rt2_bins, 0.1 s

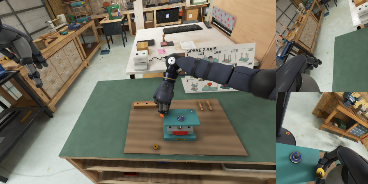R 526 -152 169, 0 -1 -100, -48 88 -1, 17, tips 14 30 124, 25 62 126, 6 63 125, -10 40 63, -21 40 58. L 584 221 497, 0 0 -100, -100 0 0, 96, tips 15 12 123, 21 -106 124, 4 -106 125, -13 -107 122, -28 -104 102. Base. Camera 188 97 646, 72 -26 -64, -44 -89 -13

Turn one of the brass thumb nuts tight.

0 128 128 128 128 129 86 248 128 128 128 128 128 128 128 128 128 128 128 128 128 128 128 128 128 128 128 128 128 0 128 128 128 128 128 128 128 128 128 128 128 128 128 128 128 128 128 128
